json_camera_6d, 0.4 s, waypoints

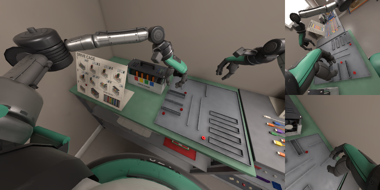R 436 -108 521, 2 65 76, 2 -76 65, 28, tips 15 25 124, 24 68 125, 7 68 125, -10 40 66, -21 39 60. L 145 -52 448, 1 64 76, -98 -15 14, 22, tips 15 -28 124, 24 -65 125, 6 -65 125, -10 -40 66, -21 -39 60. Base. Head 17 49. Camera 569, -1 -64 -77
{"right": {"position": [0.436, -0.108, 0.521], "rotation": [-1.000, -0.004, 0.024, 0.018, -0.763, 0.646], "gripper": 0.028, "thumb": [0.015, 0.025, 0.124], "index": [0.024, 0.068, 0.125], "middle": [0.007, 0.068, 0.125], "ring": [-0.010, 0.040, 0.066], "little": [-0.021, 0.039, 0.060]}, "left": {"position": [0.145, -0.052, 0.448], "rotation": [-0.203, 0.750, -0.629, -0.979, -0.146, 0.141], "gripper": 0.022, "thumb": [0.015, -0.028, 0.124], "index": [0.024, -0.065, 0.125], "middle": [0.006, -0.065, 0.125], "ring": [-0.010, -0.040, 0.066], "little": [-0.021, -0.039, 0.060]}, "base": [0.000, 0.000, 0.000], "head": [0.288, 0.849]}

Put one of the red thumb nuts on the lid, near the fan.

{"right": {"position": [0.435, -0.108, 0.521], "rotation": [-1.000, -0.004, 0.024, 0.018, -0.763, 0.646], "gripper": 0.028, "thumb": [0.015, 0.025, 0.124], "index": [0.024, 0.067, 0.125], "middle": [0.007, 0.068, 0.126], "ring": [-0.010, 0.040, 0.066], "little": [-0.021, 0.039, 0.059]}, "left": {"position": [0.141, 0.036, 0.553], "rotation": [-0.195, 0.755, -0.626, -0.981, -0.142, 0.134], "gripper": 0.022, "thumb": [0.015, -0.028, 0.124], "index": [0.024, -0.065, 0.125], "middle": [0.006, -0.065, 0.125], "ring": [-0.010, -0.040, 0.067], "little": [-0.021, -0.039, 0.060]}, "base": [0.000, 0.000, 0.000], "head": [0.287, 0.847]}
